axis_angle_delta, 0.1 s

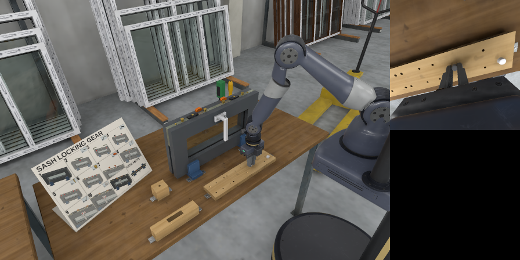R 407 232 775, 0 -1 -100, 0 -100 1, 14. Base. Camera -202 961 1629, 68 -46 -57, -60 -80 -6

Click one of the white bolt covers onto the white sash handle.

position: 0.0 0.0 1.0; rotation: -0.68 -0.28 0.68 0.7; gripper: 0.0
base: 0.0 0.0 0.0
